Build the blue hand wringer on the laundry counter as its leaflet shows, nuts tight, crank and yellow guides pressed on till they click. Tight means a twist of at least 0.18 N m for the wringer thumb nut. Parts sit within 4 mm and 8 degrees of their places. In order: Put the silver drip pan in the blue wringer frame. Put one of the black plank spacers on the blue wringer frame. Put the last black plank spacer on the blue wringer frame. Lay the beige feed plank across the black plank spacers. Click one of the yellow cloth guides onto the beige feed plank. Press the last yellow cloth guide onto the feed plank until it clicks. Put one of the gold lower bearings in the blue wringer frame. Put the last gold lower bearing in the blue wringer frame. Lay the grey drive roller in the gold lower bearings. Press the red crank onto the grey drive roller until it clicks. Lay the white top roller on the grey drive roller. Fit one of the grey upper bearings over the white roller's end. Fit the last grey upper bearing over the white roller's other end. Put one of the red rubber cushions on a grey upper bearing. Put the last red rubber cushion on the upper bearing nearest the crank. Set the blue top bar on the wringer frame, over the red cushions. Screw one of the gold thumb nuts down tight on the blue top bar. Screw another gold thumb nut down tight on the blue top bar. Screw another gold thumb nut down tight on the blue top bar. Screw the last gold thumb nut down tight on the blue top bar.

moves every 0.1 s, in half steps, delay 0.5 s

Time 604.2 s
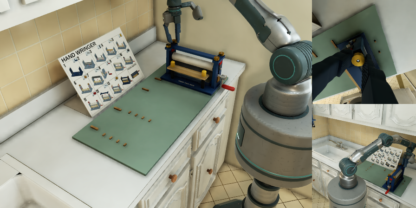C537 R531661611507599488600494508024e573567542

R488500496499618502500
R487500501499618502500
R488500503499616502500
R491500506502616501500
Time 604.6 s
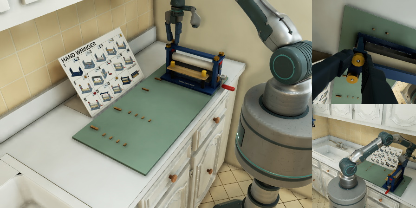C537 R529661609495599488569495428024e576561540

R491500509502618501500
R495500511500618503500
R496500512500618503500
R501500513502618501500
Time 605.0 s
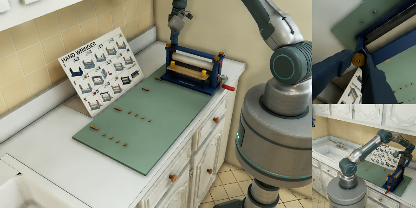C537 R527661609488599496488494401024e577556537

R502500514502618501500
R506500512502616501500
R509500511502616501500
R512500511502618501500
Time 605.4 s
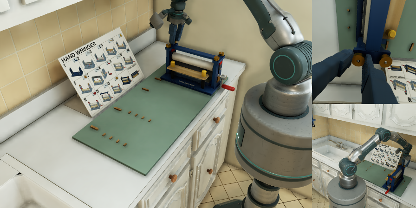C537 R525661611490599507416495447024e576554535

R514500508500618500500
R516500505500618500500
R516500502501618498500
R516500499501618498500
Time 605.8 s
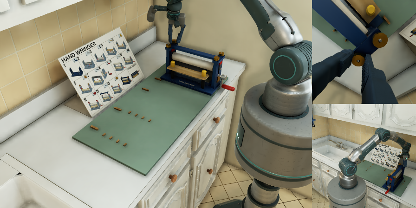C537 R525661613499599512405495531024e573557535

R516500495501618498500
R515500493501618498500
R514500491500610497500
R510500493500568497500
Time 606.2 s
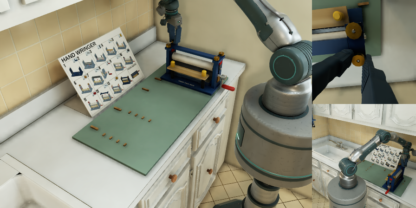C537 R527661615509599508465496593024e571563538

R505500496500524500500
hold
R504500498500500500500
hold
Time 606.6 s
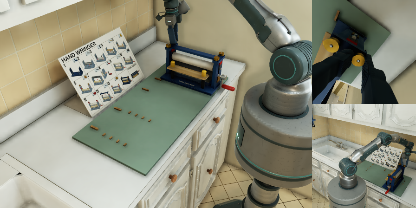C537 R530661614512599498549496587024e571567541

hold
R503502502509498509510
R502502507516490519509
R497502508511452515500
R489498505505410506500
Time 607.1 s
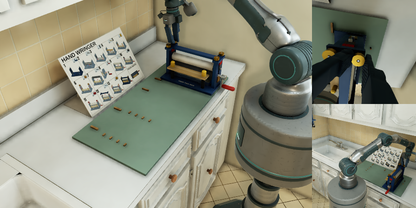C537 R530661614512599495566496575024e571567541

R484500501502388501500
R486498499500386500500
R488498496500386500500
R488500493502386501500
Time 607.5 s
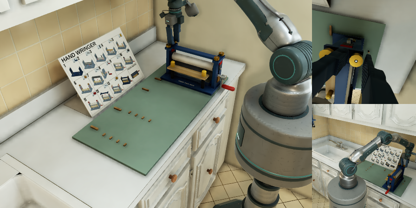C537 R530662615503600503555496584033e574561539

R488500489500386503500
R491500486499386502500
R493500485500386500500
R495500484502386501500
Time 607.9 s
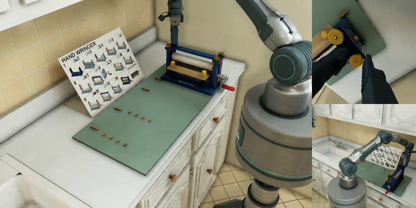C537 R527662616499600504474496596033e574561539

R499498482499386502500
R501498481499386502500
R505500484500386500500
R507500483500386500500
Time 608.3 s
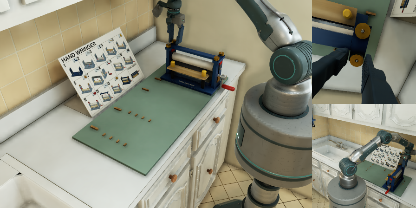C537 R524662614496600502410496543033e573561539

R512500484500386500500
R515500486500386500500
R516498492500386500500
R516498495498386499500
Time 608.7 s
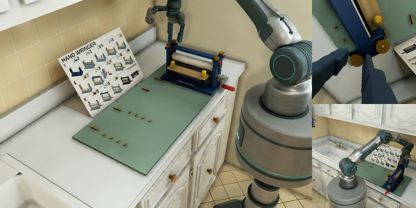C537 R524662610495600498408495460033e574560538

R517500497498386499500
R518500499500386500500
R518500503500386500500
R514500505501394498488
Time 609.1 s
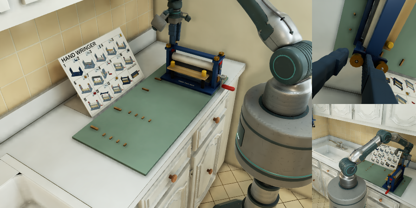C537 R526662608498600495470495405033e574560538

R506500505501434498500
R499500502500484500500
R494500498500544500500
R493500492500592500500
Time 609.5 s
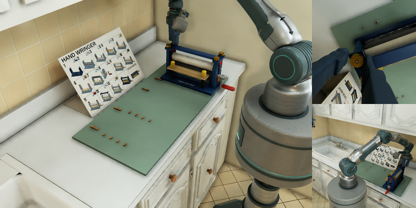C537 R530661609502600495552494415033e574560538

R490500493500612500500
R489500495500616500495
R488500499500616500500
R487500501502616501500
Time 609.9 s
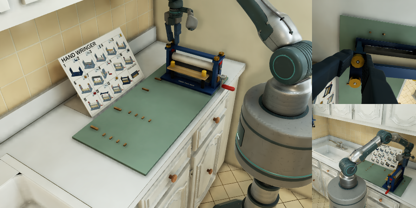C537 R530662609503600495565494425024e574561538

R489500505502614501500
R490500507502614501500
R493500510502614501500
R495500511502614501500
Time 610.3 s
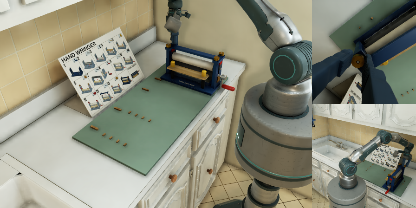C537 R528662609501600494497494400024e574561538

R498500513502614501500
R501500513502614501500
R503500512502614501500
R506500512502614501500
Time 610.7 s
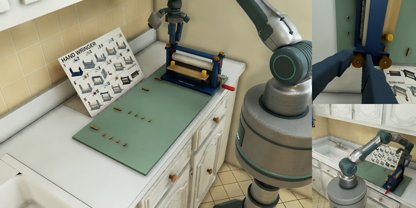C537 R525662610496600496416495446024e574561539

R509500511503614500500
R511500508501614498500
R514500508501614498500
R515500503501612498500
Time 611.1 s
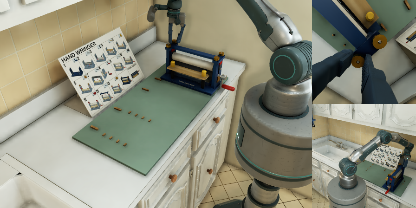C537 R524662612495600500404495528024e574561538

R516500502501612498500
R516500499500614500500
R515500496500614500500
R515500493501606498510
